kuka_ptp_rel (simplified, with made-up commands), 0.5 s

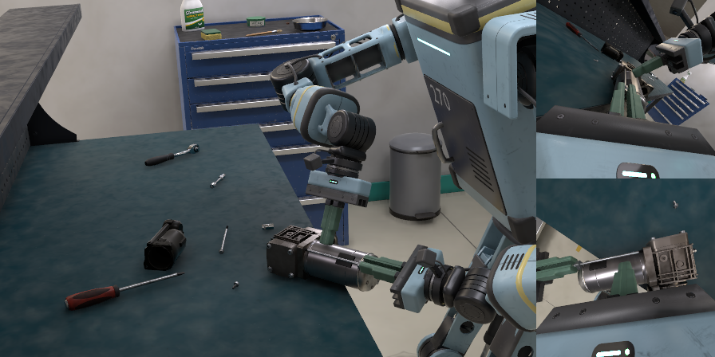R joints 90 10 -98 113 -134 75 62, 373 83 86, 32 30 -90, 71 -70 2, 0. L joints 14 65 -60 120 -122 -35 -5, 318 177 69, 70 -71 1, -66 -65 37, 7. Torso joints 468. Base. Camera 655 1385 697, -13 -93 -34, -99 15 -5

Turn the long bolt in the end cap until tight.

L: PTP_REL {A1 6.56, A2 0.70, A3 -7.74, A4 -1.17, A5 2.53, A6 -3.30, A7 44.22}
L: GRIP(21.6)
